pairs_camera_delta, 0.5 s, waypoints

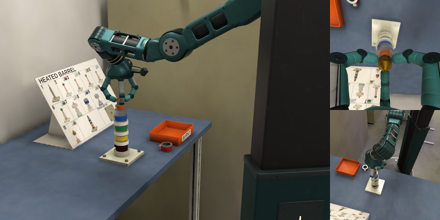R -156 -25 1464, -1 95 32, -76 20 -62, 30, tips 0 -24 137, 20 11 136, -20 12 136. Base. Camera 652, 0 -95 -32

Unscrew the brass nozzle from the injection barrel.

position x=+0 y=+0 z=+0 rotation rx=-0.1 ry=-1.5 rz=-0.5 grip=-8 thumb thumb_x=+0 thumb_y=+5 thumb_z=+0 index index_x=-4 index_y=-2 index_z=+0 middle middle_x=+4 middle_y=-2 middle_z=+0 | base forward=+0 left=+0 turn_left=+0.0
